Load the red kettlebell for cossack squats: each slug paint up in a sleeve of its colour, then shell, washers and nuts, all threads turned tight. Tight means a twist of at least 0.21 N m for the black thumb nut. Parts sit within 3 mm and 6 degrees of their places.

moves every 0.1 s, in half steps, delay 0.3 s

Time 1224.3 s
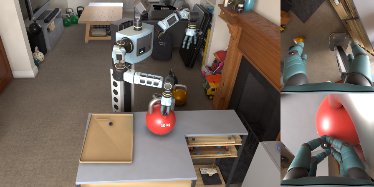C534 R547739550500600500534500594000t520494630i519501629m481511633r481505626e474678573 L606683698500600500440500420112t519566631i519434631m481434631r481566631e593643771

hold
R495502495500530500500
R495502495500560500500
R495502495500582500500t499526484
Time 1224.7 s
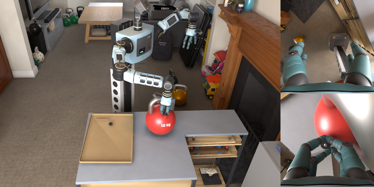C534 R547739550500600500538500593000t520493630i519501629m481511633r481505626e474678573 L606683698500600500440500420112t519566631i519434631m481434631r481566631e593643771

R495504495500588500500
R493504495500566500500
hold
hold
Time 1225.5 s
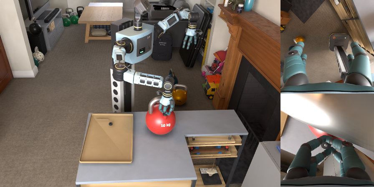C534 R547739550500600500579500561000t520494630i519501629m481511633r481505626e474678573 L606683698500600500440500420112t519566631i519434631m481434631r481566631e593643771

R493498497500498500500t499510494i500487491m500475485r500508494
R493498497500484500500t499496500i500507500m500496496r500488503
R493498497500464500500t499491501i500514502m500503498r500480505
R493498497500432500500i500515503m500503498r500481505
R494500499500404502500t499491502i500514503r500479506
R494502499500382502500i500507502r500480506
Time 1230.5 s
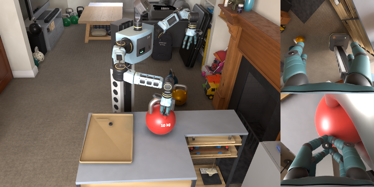C534 R547740549500600500538500592000t520497630i519505630m481507632r481501628e474678573 L605683697500600500440500420112t519566631i519434631m481434631r481566631e593643771

R498500500498566498500i500465473
R496500499
Rr500527478
hold
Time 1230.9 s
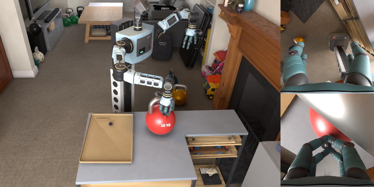C534 R547740550500600500572500570000t520498629i519505630m481509633r481502627e474678573 L606683698500600500440500420112t519566631i519434631m481434631r481566631e593643772

hold
hold
R494498499t499520487i500468476m500461472r500524482
R494496499500498502500t499508494i500482488m500477485r500509493
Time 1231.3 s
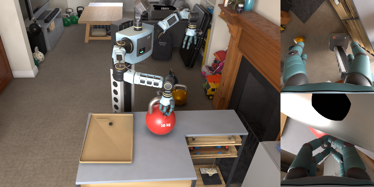C534 R547740550500600499579500561000t520498629i519506631m481510633r481503627e474678573 L606683698500600500440500420112t519566631i519434631m481434631r481566631e593643772

R494496499500484502500t499493500i500501498m500497496r500490502
R494498499500464500500t499488501i500508500m500505498r500482504
R494498499500432500500t499489502i500508501r500483505
R494500499500404500500t499492502r500482506
R492502500500384502500t499495502r500482506
R494502499500374502500t499497501r500483505
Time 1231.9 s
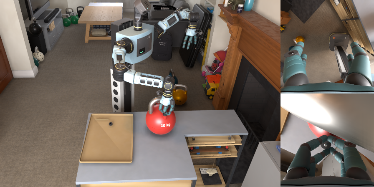C534 R548739550500600499572500569003t520490630i519510630m481513631r481499626e474678573 L606683697500600500440500420112t519566631i519434631m481434631r481566631e593643772

R496500499500372500500t499500500i500501500r500492502
R498498500500372500500r500501499
R498498502500372500500r500505499
R498498502500378500500
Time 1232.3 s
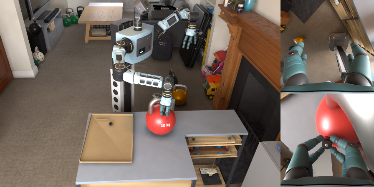C534 R547739549500600500527500596014t519483632i519514631m481515631r481482632e474678573 L605683697500600500439500420112t519566631i519434631m481434631r481566631e593643771

R498502502500410500500
R500504500
hold
R498502500500494500500
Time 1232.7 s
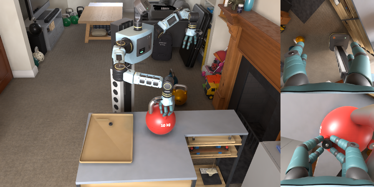C534 R547739549500600500458500591014t518484631i519515631m481515631r481483631e474678573 L605683697500600500440500420112t519566631i519434631m481434631r481566631e593643771

R498500502
hold
hold
hold
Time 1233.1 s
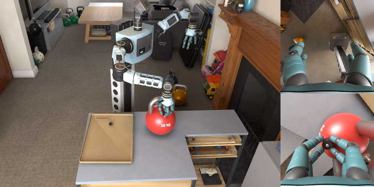C534 R547740549500600500439500579014t518484631i519515631m481515631r481485631e474678573 L605683697500600500440500420112t519566631i519434631m481434631r481566631e593643771

Rt500506500i500495500m500495500r500506500
hold
Rt500506500i500495500m500495500r500506500
Rt500506500i500495500m500495500r500506500
Rt500506500i500495500m500495500r500506500
Ri500495500m500495500
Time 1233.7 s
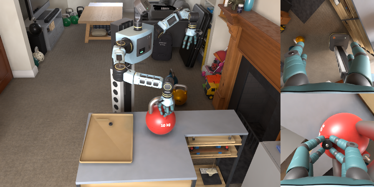C534 R547740549500600500439500579006t518489632i519511631m481511631r481489631e474678573 L605683697500600500440500420112t519566631i519434631m481434631r481566631e593643771

R498500502t500507497i500492497m500493497r500508497
Rt500516491i500478488m500478488r500523487
Rt500522487i500471481m500471481r500530480
Rt500519489m500474483r500526482
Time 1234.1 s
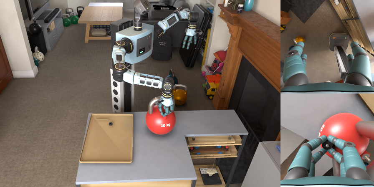C534 R547740549500600500439500579000t518493632i519508632m481508631r481493632e474678573 L605683697500600500440500420112t519566631i519434631m481434631r481566631e593643771

Ri500476484r500525483
hold
R498496502500516500500
R498496502500544500500e506492499
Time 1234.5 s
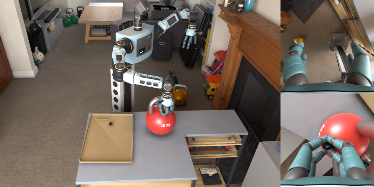C534 R547740549500600500439500579000t520498630i519503630m481503630r481497630e474678573 L605683697500600500440500420112t519566631i519434631m481434631r481566631e593643772

R498498502500570500500m500476484
R498498502500586500500t499520488i500472480m500472480r500528479
R498498502500592500500t499522486i500469477m500467476r500531476
R500498500500594500500t499525484i500466473m500464472r500534473
R500498498500596500500
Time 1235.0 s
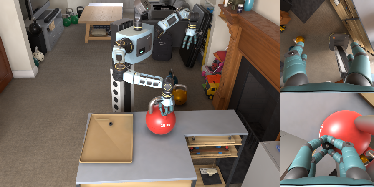C534 R547740549500600500459500591000t520496630i519504630m481505630r481498630e474678573 L605683697500600500440500420112t519566631i519434631m481434631r481566631e593643772

R499498496498596500500
R498498498500580500500
R498498502500552500500
Rt498521486i500469476m500466475r500529477
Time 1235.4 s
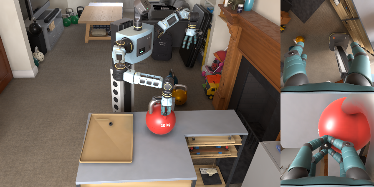C534 R547740550500600500503500600000t520498630i519504630m481506631r481498630e474678573 L605683698500600500440500420112t519566631i519434631m481434631r481566631e593643772

Rt498524484i500466472m500463471r500531474
Ri500465472
Rm500462470
R498498500500504500500
